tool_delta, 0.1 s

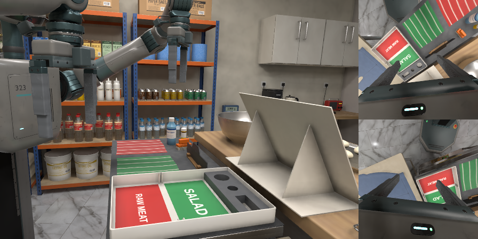R -229 110 503, 0 100 0, 26 0 97, 128. L -4 16 859, 0 100 0, 26 0 97, 128. Base. Camera 387, 0 18 98, 100 -3 0

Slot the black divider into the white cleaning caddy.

R501500500500500500500 L501500500500500500500 B533462514
